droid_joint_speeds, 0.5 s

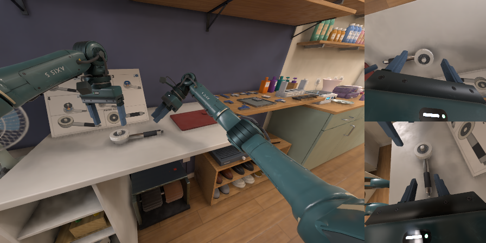R joints 83 19 -44 51 -80 95 -59, 603 -87 88, -3 76 -65, 100 4 0, 44. L joints 108 8 -82 48 -83 110 -161, 565 76 113, 0 1 -100, 40 92 0, 86. Torso joints 246. Base. Head -20 26. Camera 115 -31 305, 84 -31 -45, -34 -94 0

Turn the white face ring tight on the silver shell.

done
